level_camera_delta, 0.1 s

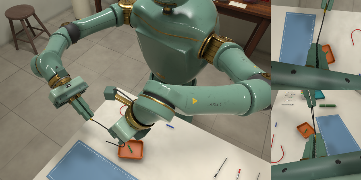R -147 504 319, 64 45 -61, -59 -21 -78, 5. L -53 482 248, -47 87 12, 58 20 79, 2. Camera 639, 0 77 64, 100 0 0

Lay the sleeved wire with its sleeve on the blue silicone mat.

R500500500500500500496 L496501502500500500501
